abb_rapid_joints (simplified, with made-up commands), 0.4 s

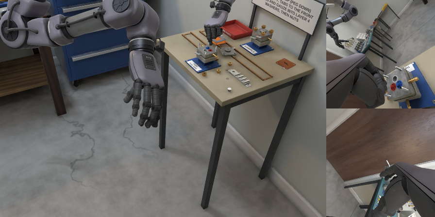R joints -17 26 135 159 94 -157, 338 -368 291, -13 -48 -87, 90 -42 10, 96, tips 15 -12 123, 26 105 124, 5 106 125, -16 106 122, -40 102 103. L joints -25 39 99 87 -71 -119, 239 336 114, 24 -19 -95, 24 96 -13, 0, tips 25 -44 83, 20 -47 125, 5 -44 74, -11 -40 66, -27 -37 60. Torso joints 734. Base. Camera 670 -828 797, -37 65 -66, 85 52 3
T_ROB_R: MoveAbsJ [-17.0,26.1,134.9,158.9,94.0,-156.6], v10, fine, tool0;
T_ROB_R: g_MoveTo 96.0;
T_ROB_R: Set_thumb [15.0,-12.1,123.1];
T_ROB_R: Set_index [25.9,105.4,124.4];
T_ROB_R: Set_middle [5.0,106.3,125.3];
T_ROB_R: Set_ring [-16.1,106.2,121.7];
T_ROB_R: Set_little [-39.7,102.0,103.2];
T_ROB_L: MoveAbsJ [-25.0,39.5,99.3,87.0,-70.9,-118.7], v10, fine, tool0;
T_ROB_L: g_MoveTo 0.0;
T_ROB_L: Set_thumb [25.1,-43.8,83.2];
T_ROB_L: Set_index [20.4,-47.1,124.6];
T_ROB_L: Set_middle [5.0,-43.7,74.2];
T_ROB_L: Set_ring [-11.3,-40.1,66.1];
T_ROB_L: Set_little [-27.0,-37.4,59.5];
Set_torso [733.6];
Set_base [0.0,0.0,0.0];

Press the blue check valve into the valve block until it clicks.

T_ROB_R: MoveAbsJ [-17.1,26.1,134.9,158.9,94.0,-156.6], v10, fine, tool0;
T_ROB_R: Set_thumb [15.0,-12.0,123.1];
T_ROB_L: MoveAbsJ [-8.4,31.5,82.8,80.7,-98.9,-118.0], v200, fine, tool0;
T_ROB_L: Set_thumb [22.9,-42.8,80.4];
T_ROB_L: Set_index [20.9,-47.6,124.9];
T_ROB_L: Set_middle [5.0,-43.7,74.1];
T_ROB_L: Set_ring [-11.2,-40.5,65.9];
T_ROB_L: Set_little [-26.9,-37.4,59.3];
Set_base [-0.1,0.1,0.0];
